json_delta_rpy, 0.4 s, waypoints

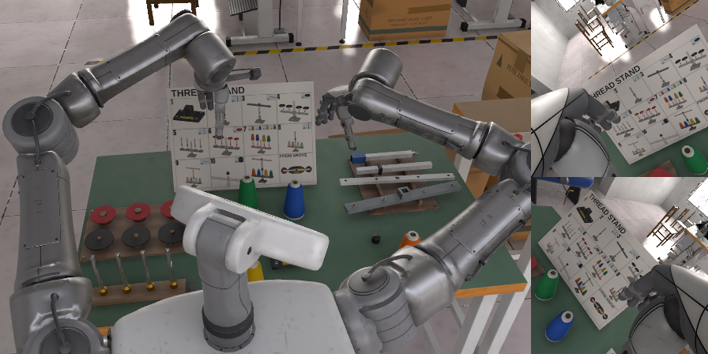R 613 -339 303, 0 0 -100, 97 26 0, 104, tips 9 -10 133, 25 112 135, 6 113 135, -11 113 131. L 668 -73 347, 0 0 -100, -100 0 0, 104, tips 9 10 133, 25 -112 135, 6 -113 135, -11 -113 131. Base. Camera -366 33 1028, 75 -16 -64, -21 -98 -1

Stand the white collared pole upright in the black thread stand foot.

{"right": {"position": {"x": 0.3, "y": 1.5, "z": 0.3}, "rotation": {"roll": -0.1, "pitch": 0.0, "yaw": 0.0}, "thumb": {"thumb_x": 0.0, "thumb_y": 0.1, "thumb_z": 0.0}, "index": {"index_x": 0.0, "index_y": -0.1, "index_z": 0.0}, "middle": {"middle_x": 0.1, "middle_y": -0.1, "middle_z": 0.0}, "ring": {"ring_x": 0.0, "ring_y": -0.1, "ring_z": 0.0}}, "left": {"position": {"x": 0.5, "y": 1.7, "z": -0.1}, "rotation": {"roll": -0.1, "pitch": 0.0, "yaw": 0.0}}, "base": {"forward": -11.8, "left": -107.5, "turn_left": -2.6}}
